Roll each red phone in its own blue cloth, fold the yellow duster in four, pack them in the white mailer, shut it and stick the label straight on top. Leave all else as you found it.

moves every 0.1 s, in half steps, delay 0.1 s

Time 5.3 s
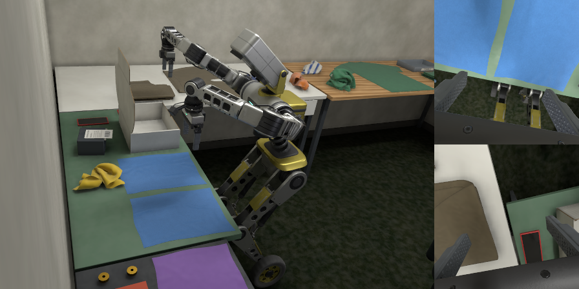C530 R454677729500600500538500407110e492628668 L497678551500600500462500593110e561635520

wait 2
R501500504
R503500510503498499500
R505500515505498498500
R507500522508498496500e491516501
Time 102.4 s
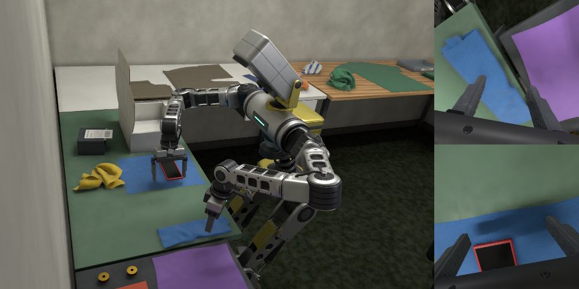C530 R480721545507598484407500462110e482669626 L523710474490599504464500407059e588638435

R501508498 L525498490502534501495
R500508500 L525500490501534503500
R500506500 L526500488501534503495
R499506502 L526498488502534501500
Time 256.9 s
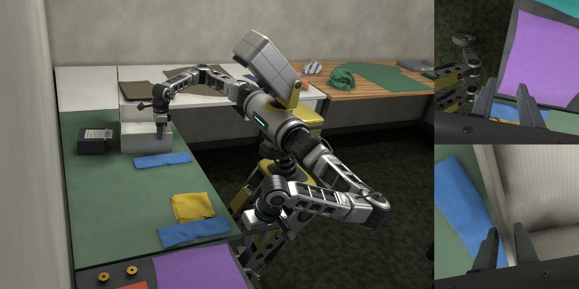C530 R462709605500600500475500597024e502650665 L550689435494598516407500462031e623652439

hold
R500500500500500500497
hold
R500500500500500500497
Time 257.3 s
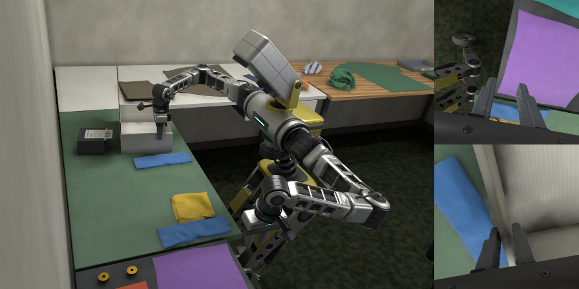C530 R462709605500600500475500597018e502650665 L550689435494598516407500462031e623652439

hold
R500500500500500500497
hold
R500500500500500500497
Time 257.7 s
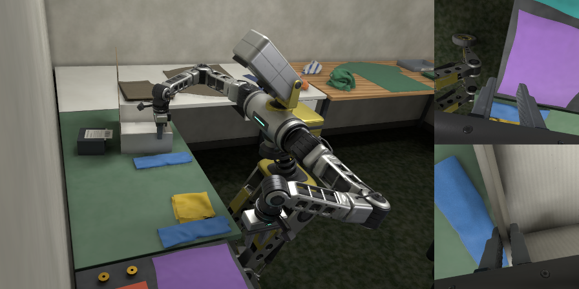C530 R462709605500600500475500597012e502650665 L550689435494598516407500462031e623652439

hold
R500500500500500500497
hold
hold
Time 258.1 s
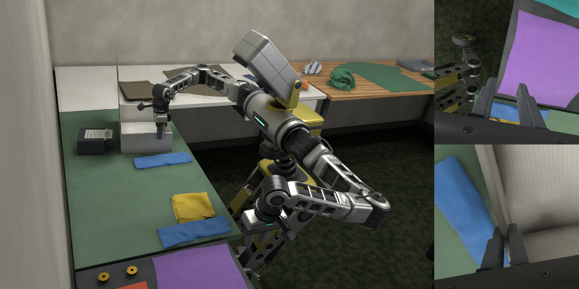C530 R462709605500600500475500597009e502650665 L550689435494598516407500462031e623652439

hold
R501500504
R500500511
R501500520500502500500
R502500524
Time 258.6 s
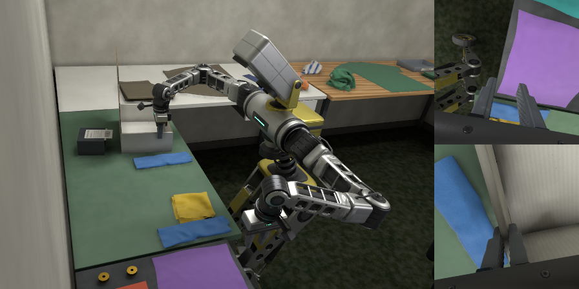C530 R462709606500600500475500597009e502650665 L550689435494598516407500462031e623652439

R503500527500502500500
R503500529500502500500
R503500529500504500500
R501500526
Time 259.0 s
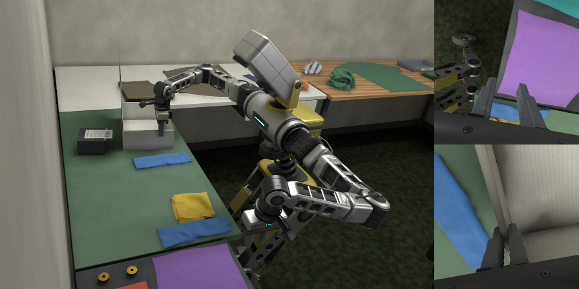C530 R462709612500600500476500597009e506651669 L550689435494598516407500462031e623652439

R501500526
R501500526500502500500
R503500522
R502500513
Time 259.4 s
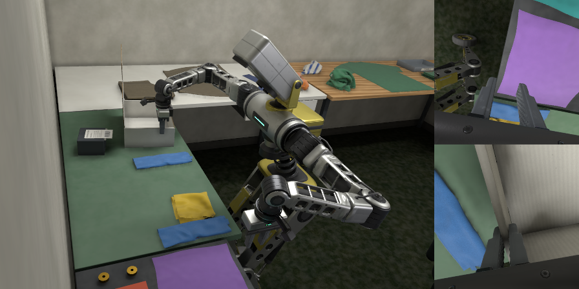C530 R463709618500600500478500598009e510651672 L550689435494598516407500462031e623652439

R500500506
R499500502500502500521
hold
hold
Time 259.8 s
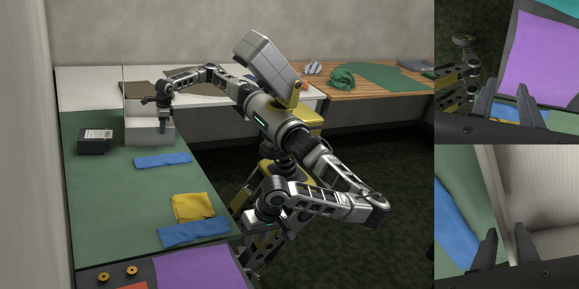C530 R463709619500600500478500598030e511651673 L550689435494598516407500462031e623652439

hold
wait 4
R500480500500500500503
R500460500500500500510
R501448496
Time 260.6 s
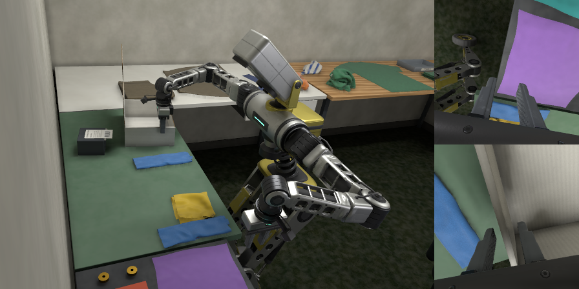C530 R463706619500600500479500598040e511650673 L550689435494598516407500462031e623652439

R502448488500498500520
R506458464499494502500
R513474439499490504520e472486477
R517494421501488504500e462488469
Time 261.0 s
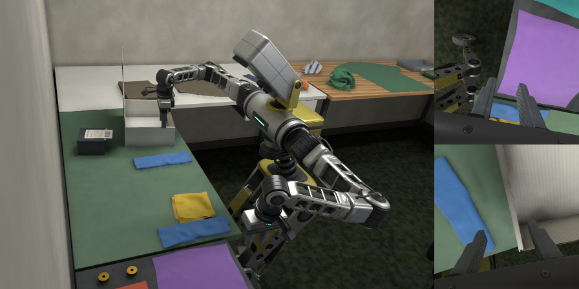C530 R464696614499600499476500597075e509649671 L550689435494598516407500462031e623652439

R520510414499488504522e458492464
R518526415499486504500
R517536421499486504500
R515544440499490504500
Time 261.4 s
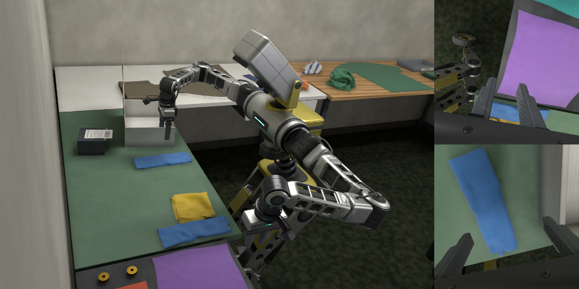C530 R468699596496600499466500594102e500647663 L550689435494598516407500462031e623652439

R510542461497494501500
R504526482
hold
R500500500
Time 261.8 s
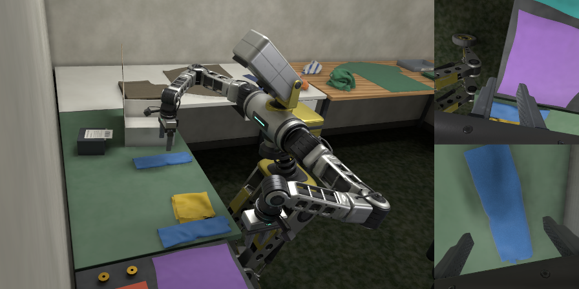C530 R470706588495600498462500593102e495649658 L550689435494598516407500462031e623652439

hold
R500506500
R499528497500498500500
R497552497
R497562497
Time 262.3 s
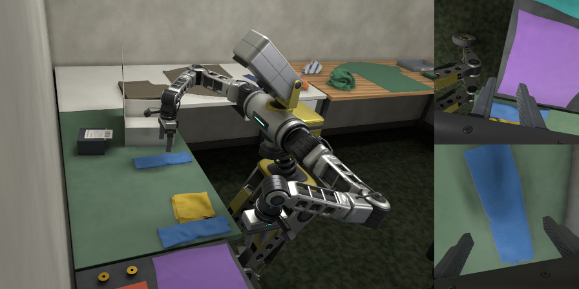C530 R470709588495600498462500592102e495650658 L550689435494598516407500462031e623652439

R498562499
R500552500
R500542500
R500532500
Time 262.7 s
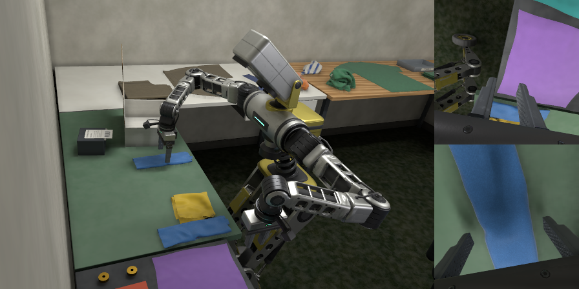C530 R469721588495600498462500592102e494654656 L550689435494598516407500462031e623652439

R500522500e497498497
R500512500e497494497
R500504500e499498497
Re501504498 L500500500
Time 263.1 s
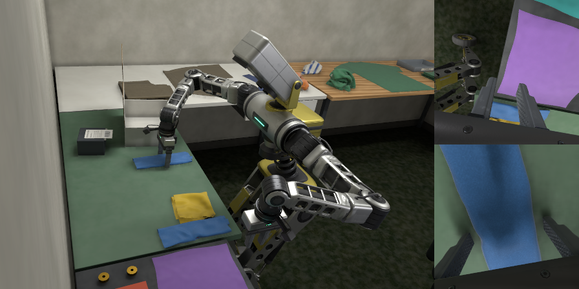C530 R469727588495600498462500592102e493655656 L550689435494598516407500462031e623653439

R500502500
hold
R500500500500500500493
hold
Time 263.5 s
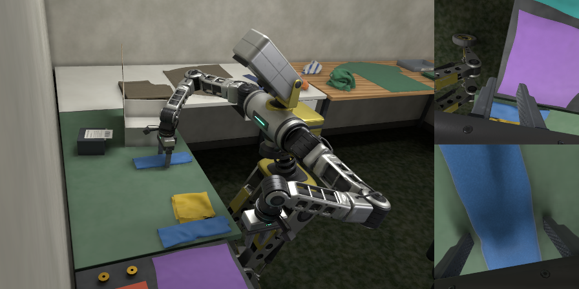C530 R469727588495600498462500592102e494655656 L550689435494598516407500462031e623652439

R500498500500500500497
hold
R500500500500500500493
hold
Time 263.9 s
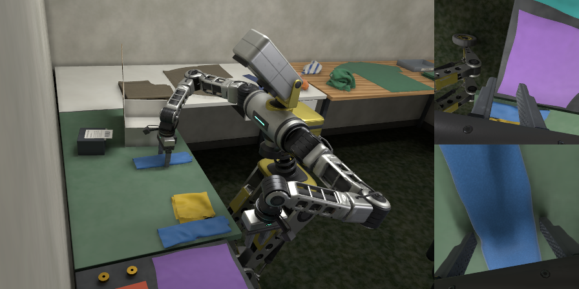C530 R469727588495600498462500592092e494655656 L550689435494598516407500462031e623652439

R500500500500500500497
hold
hold
R500500500500500500493
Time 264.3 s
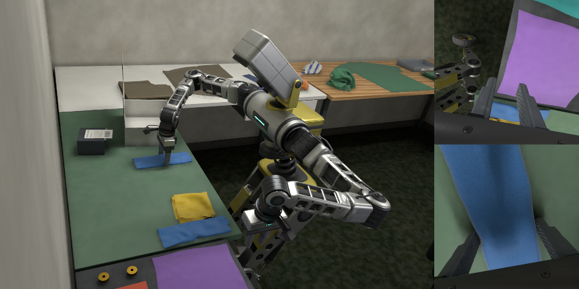C530 R469727588495600498462500592082e494655656 L550689435494598516407500462031e623652439

hold
R500500500500500500493
hold
R500500500500500500493
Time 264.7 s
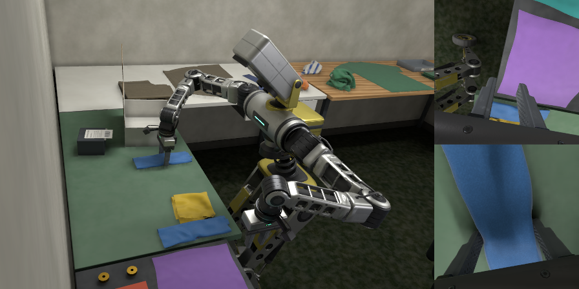C530 R469727588495600498462500592072e494655656 L550689435494598516407500462031e623652439

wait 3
R500496500
R500488500
R500476500
R501466498
R502452501
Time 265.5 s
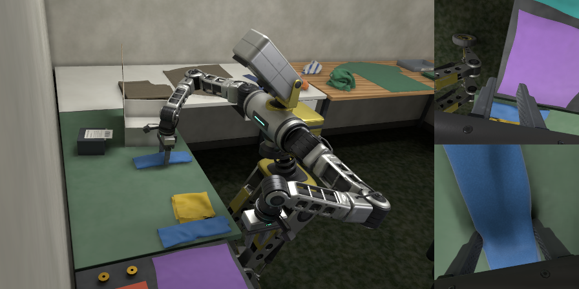C530 R469724588495600498462500592071e494655656 L550689435494598516407500462031e623652439

R504440501
R506436502
R506436502
R504436501
